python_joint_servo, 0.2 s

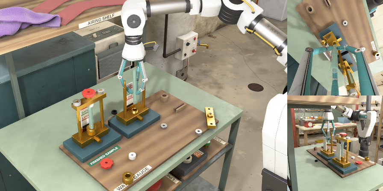R joints 118 2 -113 61 -57 86 112, 576 112 166, -2 -1 -100, -50 87 0, 11, tips 0 -13 199, 10 6 199, -10 5 199. Torso joints 335. Base. Camera -220 871 889, 58 -59 -56, -70 -71 2
arm.servo_j([2.052, 0.039, -1.974, 1.063, -0.999, 1.501, 1.954])
arm.gripper.move(0.011)
arm.move_thumb(0.000, -0.013, 0.199)
arm.move_index(0.010, 0.006, 0.199)
arm.move_middle(-0.010, 0.005, 0.199)
torso.move(0.335)
base.move(0.000, 0.000, 0.000)

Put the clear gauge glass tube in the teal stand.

arm.servo_j([2.010, 0.047, -1.991, 1.100, -1.030, 1.442, 1.975])
arm.gripper.move(0.000)
arm.move_thumb(0.000, -0.006, 0.197)
arm.move_index(0.002, 0.001, 0.195)
arm.move_middle(-0.001, 0.001, 0.195)
